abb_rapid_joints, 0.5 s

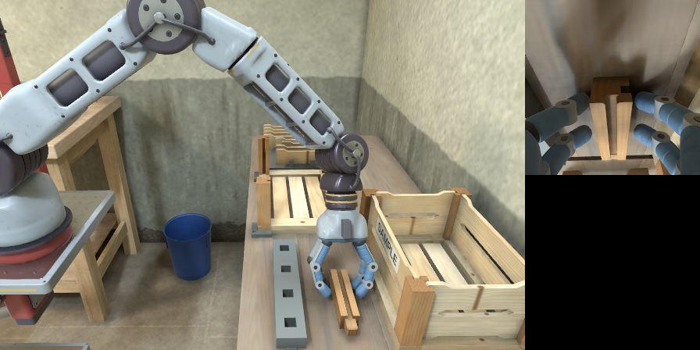R joints 0 51 85 -33 49 23, 939 -107 15, 0 -41 -91, 100 0 0, 43, tips 19 -29 146, 18 30 146, -18 30 146, -18 -30 146. Torso joints 377. Base. Camera 798 -627 522, -1 89 -46, 100 0 -1
MoveAbsJ [0.3,50.8,85.1,-33.2,48.9,23.2], vmax, fine, tool0;
g_MoveTo 43.3;
Set_thumb [18.9,-29.4,146.3];
Set_index [18.4,29.9,146.5];
Set_middle [-18.4,30.0,146.4];
Set_ring [-18.4,-30.3,146.1];
Set_torso [377.2];
Set_base [0.0,0.0,0.0];

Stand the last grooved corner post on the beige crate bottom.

MoveAbsJ [-1.7,51.6,85.0,-37.4,50.6,28.1], vmax, fine, tool0;
g_MoveTo 40.2;
Set_thumb [18.6,-27.0,146.1];
Set_index [18.4,27.0,146.3];
Set_middle [-18.4,27.0,146.4];
Set_ring [-18.4,-27.8,146.1];
